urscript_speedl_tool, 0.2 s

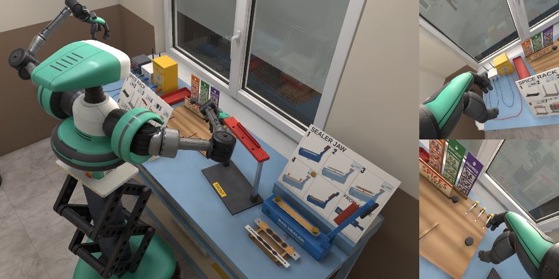R 86 1181 1423, -1 100 3, 63 -2 78, 58, tips 15 10 125, 24 83 125, 6 83 125, -10 41 67, -21 40 59. L -498 854 1677, -1 100 0, -59 -1 -81, 44, tips 15 -17 125, 24 -76 125, 6 -76 125, -10 -40 66, -21 -39 59. Base. Camera 1317, 3 66 75, 100 -4 0

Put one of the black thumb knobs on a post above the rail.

speedl(in_tool([0.037, 0.020, 0.199, 0.03, -0.08, -0.17]), a=5) # right
rq_move(102) # right
set_thumb([0.000, 0.000, 0.000]) # right
set_index([0.000, 0.000, 0.000]) # right
set_middle([0.000, 0.000, 0.000]) # right
set_ring([0.000, 0.000, 0.000]) # right
set_little([0.000, 0.000, 0.000]) # right
speedl(in_tool([0.000, 0.000, 0.000, 0.00, 0.00, 0.00]), a=5) # left
rq_move(139) # left
set_thumb([0.000, 0.000, 0.000]) # left
set_index([0.000, 0.000, 0.000]) # left
set_middle([0.000, 0.000, 0.000]) # left
set_ring([0.000, 0.000, 0.000]) # left
set_little([0.000, 0.000, 0.000]) # left
set_base([0.000, 0.000, 0.00])
